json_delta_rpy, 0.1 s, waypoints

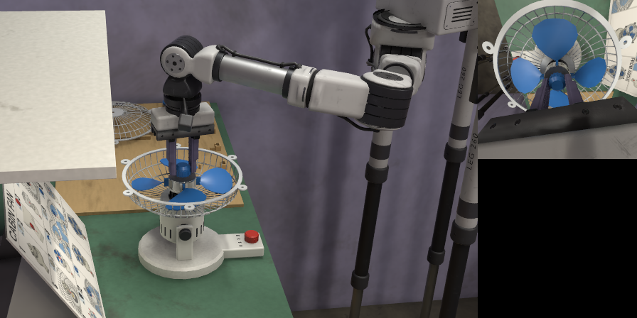R 752 -3 204, 0 0 -100, 99 -17 -1, 29. Base. Camera 1358 1205 930, -46 -76 -46, -87 50 4

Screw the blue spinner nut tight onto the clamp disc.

{"arm": {"position": {"x": -0.9, "y": 0.2, "z": -2.6}, "rotation": {"roll": -0.5, "pitch": 0.1, "yaw": -31.0}, "grip": 0.16}, "base": {"forward": -0.2, "left": 0.3, "turn_left": 0.0}}
